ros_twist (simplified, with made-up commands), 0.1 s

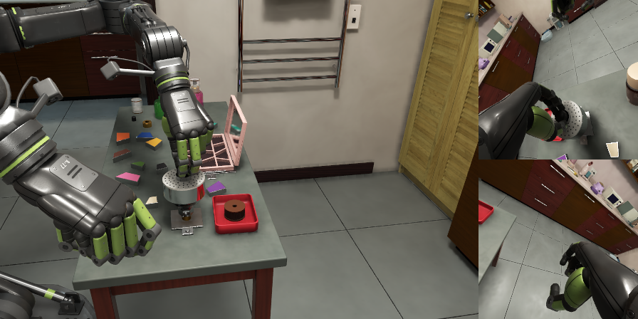R 458 -261 158, 1 0 -100, 99 -10 1, 24, tips 16 20 107, 16 74 108, 7 43 74, -10 40 66, -21 39 60. L 500 19 120, -1 1 -100, -51 86 1, 16, tips 15 -31 124, 23 -62 124, 6 -62 125, -10 -43 56, -22 -42 51. Base. Camera 614 -612 482, -2 88 -48, 100 2 1

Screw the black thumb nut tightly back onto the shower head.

right_twist: {linear: {x: 0.000, y: 0.000, z: 0.000}, angular: {x: 0.00, y: 0.00, z: 0.00}}
right_gripper: {position: 0.024}
right_thumb: {thumb_x: 0.000, thumb_y: 0.000, thumb_z: 0.000}
right_index: {index_x: 0.000, index_y: 0.000, index_z: 0.000}
right_middle: {middle_x: 0.000, middle_y: 0.000, middle_z: 0.000}
right_ring: {ring_x: 0.000, ring_y: 0.000, ring_z: 0.000}
right_little: {little_x: 0.000, little_y: 0.000, little_z: 0.000}
left_twist: {linear: {x: 0.004, y: 0.003, z: 0.009}, angular: {x: -0.02, y: -0.01, z: -1.02}}
left_gripper: {position: 0.002}
left_thumb: {thumb_x: 0.000, thumb_y: 0.000, thumb_z: 0.000}
left_index: {index_x: 0.000, index_y: 0.000, index_z: 0.000}
left_middle: {middle_x: 0.000, middle_y: 0.000, middle_z: 0.000}
left_ring: {ring_x: 0.000, ring_y: 0.000, ring_z: 0.000}
left_little: {little_x: 0.000, little_y: 0.000, little_z: 0.000}
cmd_vel: {linear: {x: 0.000, y: 0.000}, angular: {z: 0.00}}
